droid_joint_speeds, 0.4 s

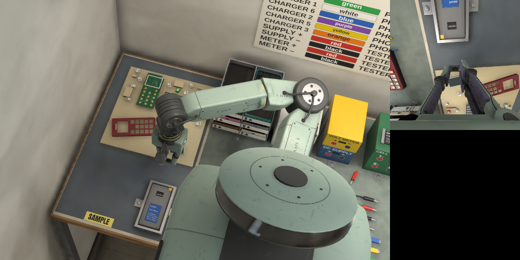R joints 11 102 -74 131 -71 94 -53, 414 285 71, 1 0 -100, 8 100 0, 20. Torso joints 577. Base. Camera -330 93 1525, 50 9 -86, 26 -96 5

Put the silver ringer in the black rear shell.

[-0.35, 0.06, -0.08, 0.30, 0.00, -0.20, 0.46, 0.86, 0.000, 0.000, 0.000, 0.000]
